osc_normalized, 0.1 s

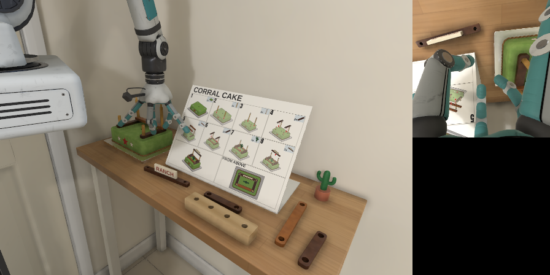R 416 249 962, 0 1 -100, 69 72 1, 47, tips 0 -31 147, 112 -36 130, 18 26 146, -18 26 147, -112 -37 130. Base. Camera 118 -485 1257, 52 76 -39, 83 -55 3

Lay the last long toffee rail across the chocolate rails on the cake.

[0.037, -0.164, -0.018, -0.005, 0.001, 0.054, 0.41, 0.000, 0.000, 0.000, 0.000, 0.000, 0.000, 0.000, 0.000, 0.000, 0.000, 0.000, 0.000, 0.000, 0.000, 0.000, 0.000, 0.000, 0.000]
